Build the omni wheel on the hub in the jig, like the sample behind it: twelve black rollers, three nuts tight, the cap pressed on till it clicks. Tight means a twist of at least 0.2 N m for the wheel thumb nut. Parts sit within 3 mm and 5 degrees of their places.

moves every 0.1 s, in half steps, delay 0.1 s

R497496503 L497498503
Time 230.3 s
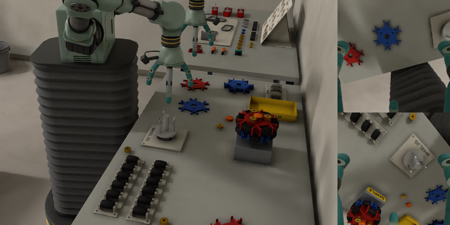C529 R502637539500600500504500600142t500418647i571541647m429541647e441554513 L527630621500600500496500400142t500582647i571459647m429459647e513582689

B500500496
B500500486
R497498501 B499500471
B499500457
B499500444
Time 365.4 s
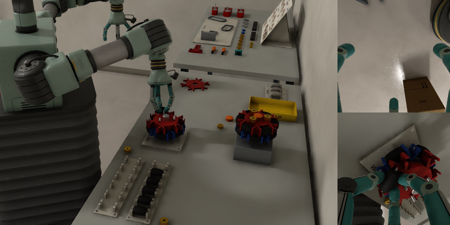C529 R496678577511593464525463411022t500475647i513509648m487509648e488592534 L440659713500600500511500401133t500575647i564463647m435463646e375606685

hold
hold
Rt500503499i497496497m505494497
Rt500506498i496494497
Rt500508497i495492496
Rt500512496i495491496
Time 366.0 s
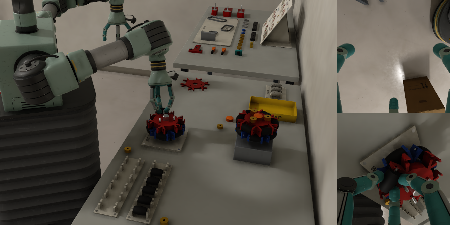C529 R496678577511593464525463411023t500474648i513509648m487509648e488593534 L440659713500600500511500401133t500575647i564463647m435463646e375606685

Rt500497498i501496498m496503500
Rt500496498i505498500m496502500
Ri505499500
Rt500493499i506501500m495503500
Rt500493501i505502500m495503501
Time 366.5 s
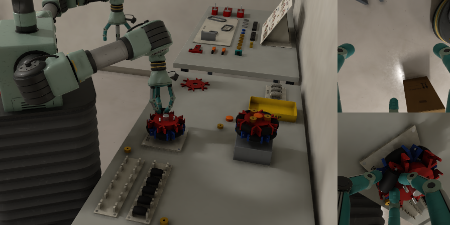C529 R496678577511593464525463411028t500470646i515508648m485510648e488593534 L440659713500600500511500401133t500575647i564463647m435463646e375606685

Rt500495502i504504501
Ri502505502m501500501
Ri498504502m503497501
R497498497i495502500
Ri495499500m503496500
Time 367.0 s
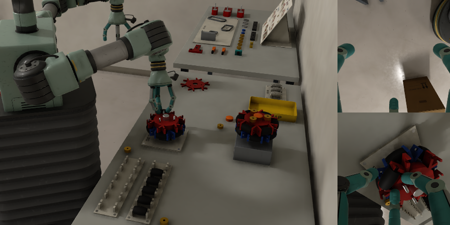C529 R496678577511593464525463411037t500464647i518513648m483512649e488593534 L440659713500600500511500401133t500575647i564463647m435463646e375606685

Ri499497500m503496499
Rm503496499
Rt500501500i502498500m502498498
Ri503499500m500500499
Ri503499499m497503499
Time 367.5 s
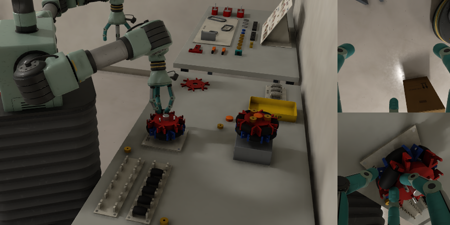C529 R496678577511593464525463411031t500464647i515511648m487508648e488593534 L440659713500600500511500401133t500575647i564463647m435463646e375606685

Ri504499499m497503501
R498490499
R498480499i501500500
R496464494503502499500i499501501m499500500
R494452482503504499500t500501499i499501500m499500499
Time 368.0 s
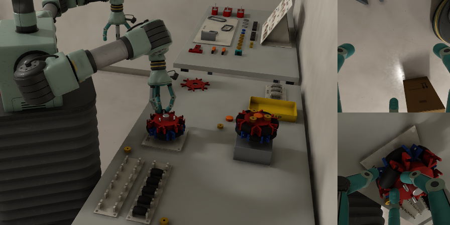C529 R496677577511593464525463411035t500465648i519510647m483511648e488592534 L440659713500600500511500401133t500575647i564463647m435463646e375606685

R493450449509510499500
R493454413514518497500i500500499m499500499
R494468370520526498500
R493482336525530497500
R491498316527534498500
